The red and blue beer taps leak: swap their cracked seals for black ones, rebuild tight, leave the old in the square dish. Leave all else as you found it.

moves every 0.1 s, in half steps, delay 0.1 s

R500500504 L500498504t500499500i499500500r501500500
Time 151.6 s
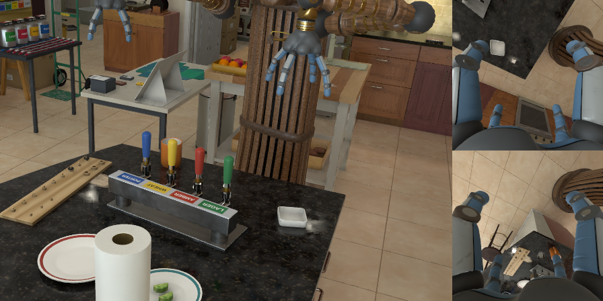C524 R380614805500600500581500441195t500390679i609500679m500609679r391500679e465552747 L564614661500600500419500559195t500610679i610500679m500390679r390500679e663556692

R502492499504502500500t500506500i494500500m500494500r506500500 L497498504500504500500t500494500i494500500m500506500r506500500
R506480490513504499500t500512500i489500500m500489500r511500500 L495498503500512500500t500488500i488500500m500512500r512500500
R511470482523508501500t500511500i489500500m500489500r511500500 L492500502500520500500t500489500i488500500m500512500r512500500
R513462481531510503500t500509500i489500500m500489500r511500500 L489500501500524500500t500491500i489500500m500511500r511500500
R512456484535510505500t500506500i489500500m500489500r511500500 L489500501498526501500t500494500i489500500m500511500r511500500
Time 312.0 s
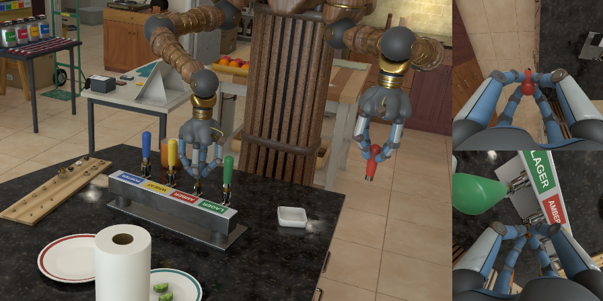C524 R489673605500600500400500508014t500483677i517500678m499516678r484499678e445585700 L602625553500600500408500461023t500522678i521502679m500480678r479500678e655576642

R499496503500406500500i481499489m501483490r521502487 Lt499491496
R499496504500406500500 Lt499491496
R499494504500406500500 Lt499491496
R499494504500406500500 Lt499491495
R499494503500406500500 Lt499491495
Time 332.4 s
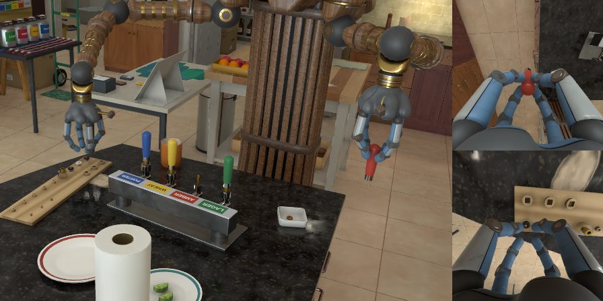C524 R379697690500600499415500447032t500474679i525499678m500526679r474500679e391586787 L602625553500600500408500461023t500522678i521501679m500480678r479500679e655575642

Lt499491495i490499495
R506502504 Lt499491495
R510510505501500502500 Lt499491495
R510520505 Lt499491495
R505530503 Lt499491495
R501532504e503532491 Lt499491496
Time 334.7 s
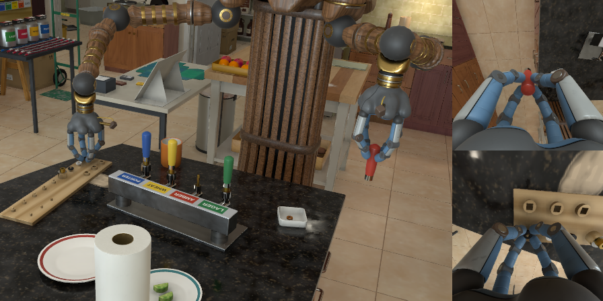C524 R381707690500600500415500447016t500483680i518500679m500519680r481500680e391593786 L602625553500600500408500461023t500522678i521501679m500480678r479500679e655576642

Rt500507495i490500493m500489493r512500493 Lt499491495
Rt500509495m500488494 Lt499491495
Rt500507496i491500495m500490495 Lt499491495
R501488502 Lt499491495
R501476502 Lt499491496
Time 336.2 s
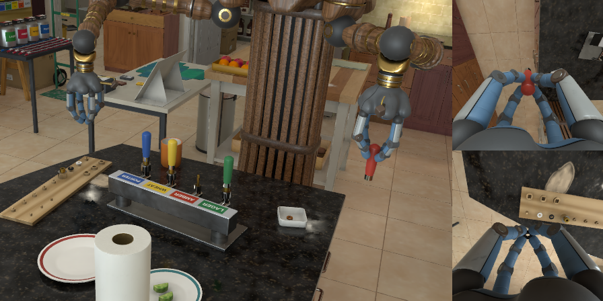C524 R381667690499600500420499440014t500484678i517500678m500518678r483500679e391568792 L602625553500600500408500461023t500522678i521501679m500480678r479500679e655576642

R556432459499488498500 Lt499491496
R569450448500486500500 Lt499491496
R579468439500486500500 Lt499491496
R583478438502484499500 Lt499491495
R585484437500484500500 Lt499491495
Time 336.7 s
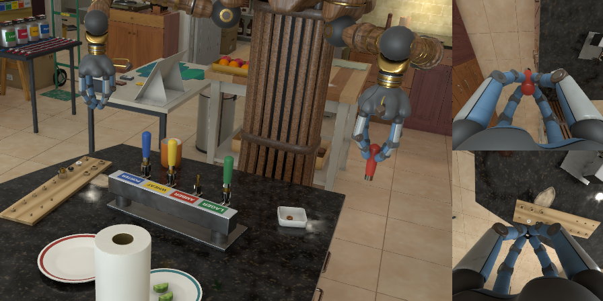C524 R397650677500600500427499431014t500484679i517500678m500518678r483500679e393559781 L602625553500600500408500461023t500522678i521501679m500480678r479500679e655576642

R584486435500484500500 Lt499491495
R585486437499484498500 Lt499491495
R585486437499484498500 Lt499491495
R583486439498484501500 Lt499491495
R583484438498484501500 Lt499491495
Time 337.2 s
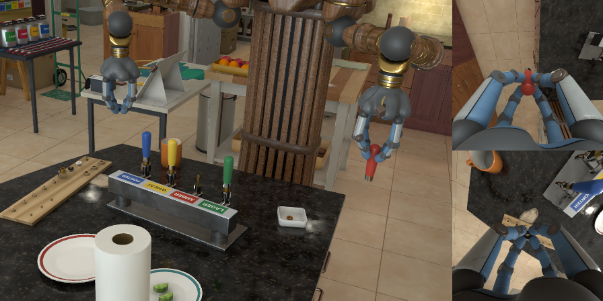C524 R420646659500600500439500421014t500484679i517500678m500518678r483500679e398558761 L602625553500600500408500461023t500522678i521501679m500480678r479500679e655576642

R583484438500484500500 Lt499491495
R583486438499484498500 Lt499491496
R583486438497484499500 Lt499491496
R583484438498484501500 Lt499491496
R583484438498484501500 Lt499491495
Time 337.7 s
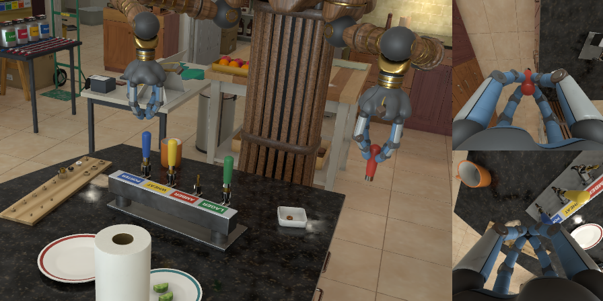C524 R444642641500600500452500412014t500484679i517500678m500518678r483500679e408558740 L602625553500600500408500461023t500522678i521501679m500480678r479500679e655576642

R583486439498484501500 Lt499491495
R582486440500484500500m500487493r514499492 Lt499491495
R581484438500484500500 Lt499491495
R583486438497484499500 Lt499491495
R583490439497484499500 Lt499491495
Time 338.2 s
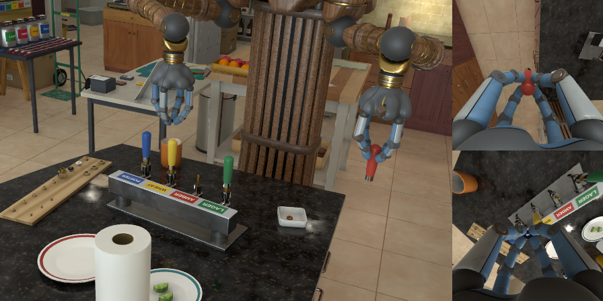C524 R467639623500600501466501406014t500484679i517500678m500518678r483499678e424559718 L602625553500600500408500461023t500522678i521501679m500480678r479500679e655576642

R575504444498486501500 Lt499491495
R568524451498486501500 Lt499491495
R553550462498488501500 Lt499491496
R534572474498490501500 Lt499491496
R517584488497492499500 Lt499491496
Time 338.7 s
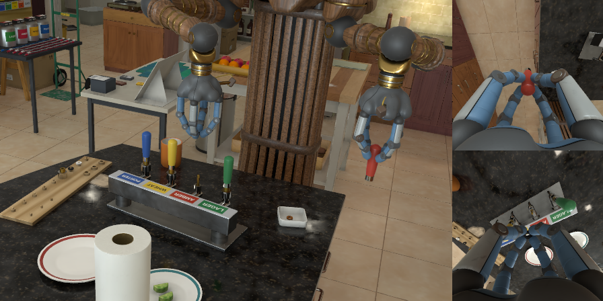C524 R487643607500600501479501402014t500484679i517500678m500518678r483499678e442565702 L602625553500600500408500461023t500522678i521501679m500480678r479500679e655575642

R504584499497494499500 Lt499491495
R497570503498494501500 Lt499491495
R499550504498496501500t500510494i487499493r514501492 Lt499491495
R499530504 Lt499491495
R499516504498498501500 Lt499491495
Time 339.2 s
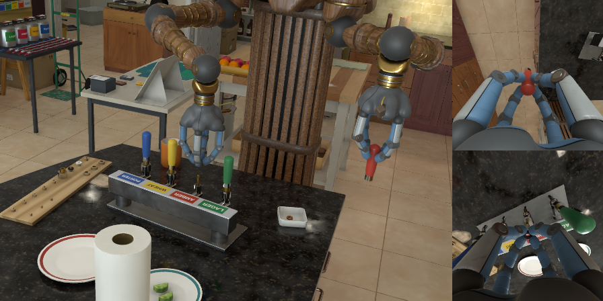C524 R489664605500600500485500401014t500484679i517500678m500518678r483499678e445576699 L602625553500600500408500461023t500522678i521501679m500480678r479500679e655575642

Lt499491495
R499500504 Lt499491495
Lt499491495
Lt499491496
R499498503 Lt499491496
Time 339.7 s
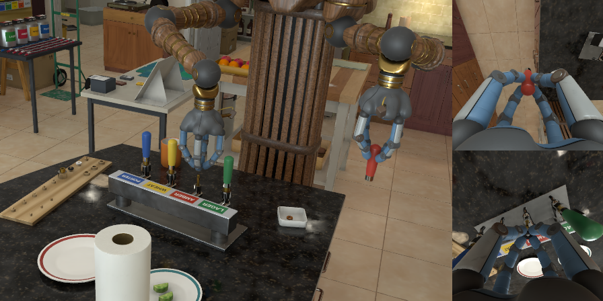C524 R489666605500600500486500401014t500484678i517500678m500518678r483500678e445578700 L602625553500600500408500461023t500522678i521501679m500480678r479500679e655576642

Lt499491495
Lt499491495
Lt499491495
Lt499491495
Lt499491495
Lt499491495
Lt499491496
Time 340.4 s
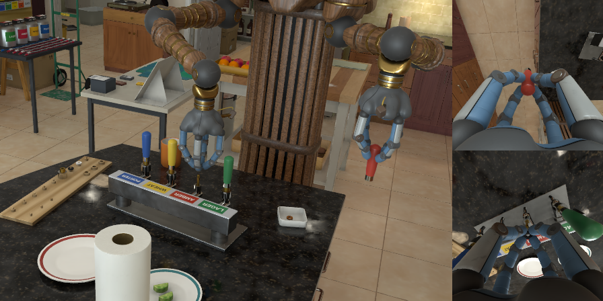C524 R489666605500600500486500401014t500484678i517500678m500518678r483500678e445578699 L602625553500600500408500461023t500522678i521501679m500480678r479500679e655575642

Lt499491496
Lt499491496
R499498504 Lt499491495
R498498507 Lt499491495
Lt499491495
Lt499491495
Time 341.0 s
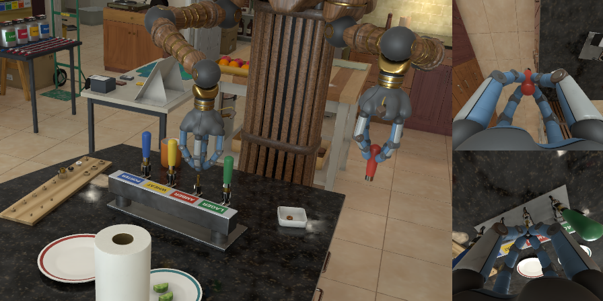C524 R489666605500600500486500401014t500484678i517500678m500518678r483500678e445578700 L602625553500600500408500461023t500522678i521501679m500480678r479500679e655575642

Lt499491495
Lt499491495
R499502503 Lt499491495
R497512505 Lt499491495
R497522505 Lt499491496
R497526505 Lt499491496
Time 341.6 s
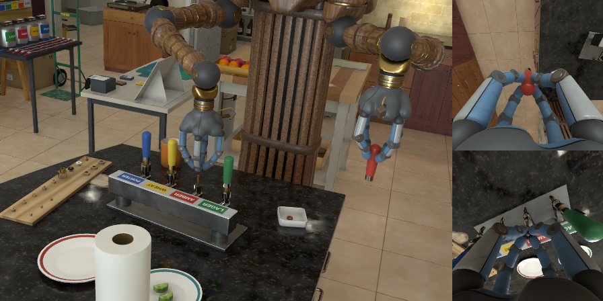C524 R489668605500600500486500401014t500484678i517500678m500518678r483500678e445578700 L602625553500600500408500461023t500522678i521501679m500480678r479500679e655575642

R499526504 Lt499491496
R499520504 Lt499491495
R499512503 Lt499491495
R499508503 Lt499491495
R499506504 Lt499491495
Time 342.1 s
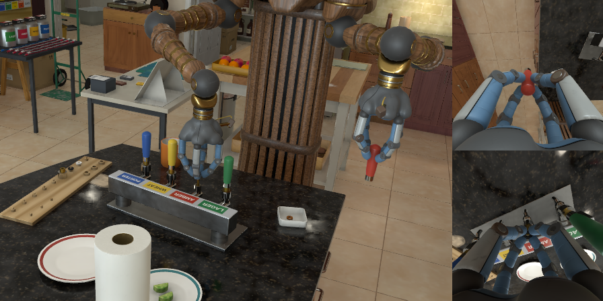C524 R489674605500600500486500401014t500484678i517500678m500518678r483500678e445582699 L602625553500600500408500461023t500522678i521501679m500480678r479500679e655575642

Lt499491495
Lt499491495
Lt499491495
Lt499491495
R499504503 Lt499491496
R499510504 Lt499491496
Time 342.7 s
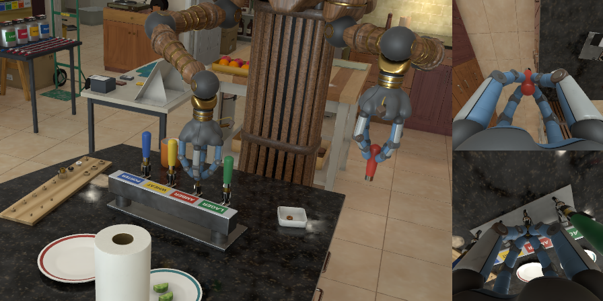C524 R489675605500600500486500401014t500484678i517500678m500518678r483500678e445582699 L602625553500600500408500461023t500522678i521501679m500480678r479500679e655576642

R499518504 Lt499491495
R499522504 Lt499491495
R499522504 Lt499491495
R499522504 Lt499491495
R499520504 Lt499491495
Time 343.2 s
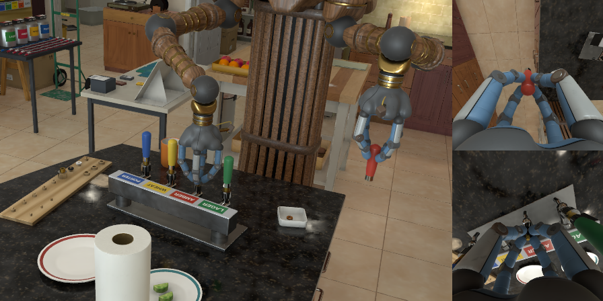C524 R489679605500600500486500401014t500484678i517500678m500518678r483500678e446585699 L602625553500600500408500461023t500522678i521501679m500480678r479500679e655576642

R499516503i486500493m499487494r514499493 Lt499491495
R499510503 Lt499491496
Lt499491496
Lt499491496
R497502505 Lt499491495
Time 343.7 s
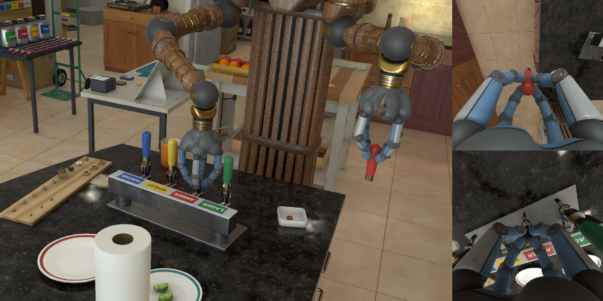C524 R489682605500600500486500401014t500484678i516501678m499518679r482499679e447587699 L602625553500600500408500461023t500522678i521501679m500480678r479500679e655576642

Lt499491495
Rt500506497i492500496m500492496r509500495 Lt499491495
R499500503t500501499i499500499m500498499r502500499 Lt499491495
R499498503t500499500i501500500m500501500r499500500 Lt499491495
Rt500499500i501500500m500502500r499500500 Lt499491495
R497498505t500498500i502500500m500502500r498500500 Lt499491495
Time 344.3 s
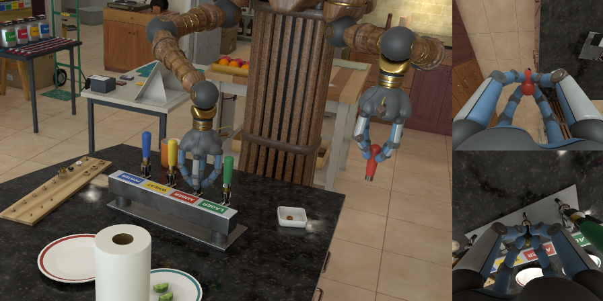C524 R489682605500600500486500401017t500483678i518501679m499519679r481499679e447587699 L602625553500600500408500461023t500522678i521501679m500480678r479500679e655576642

Rt500498500i502500500m500503500r498500500 Lt499491495
R499494504t500492500i508500500m500507500r492500500 Lt499491496
R499490504i507499500m501506500r494501500 Lt499491496
R499480503m501504500 Lt499491496
R499468503500502500500 Lt499491495
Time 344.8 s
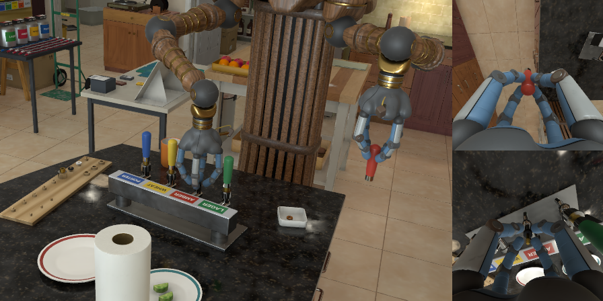C524 R489681606500600500486500401031t500475678i524500678m499526679r475499679e446586699 L602625553500600500408500461023t500522678i521501679m500480678r479500679e655575642

R499456504500504500500 Lt499491495
R499450504 Lt499491495
R499442504500504500500 Lt499491495
R501426502 Lt499491495
R497412505502504499500 Lt499491495
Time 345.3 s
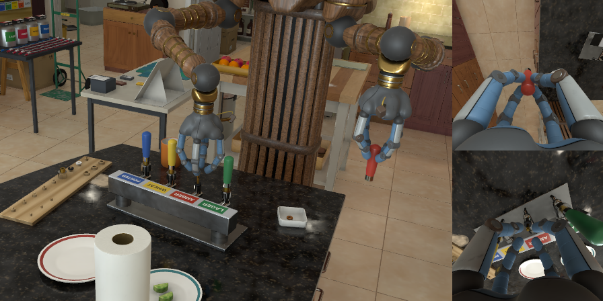C524 R489668605499600500483499401032t500474678i526500679m500526679r474500679e445579700 L602625553500600500408500461023t500522678i521501679m500480678r479500679e655575642

R492400507501504497500 Lt499491495
R482402514500506500500 Lt499491495
R466416526500508500500 Lt499491496
R449438537500512500500 Lt499491496
R427462549502514499500 Lt499491495
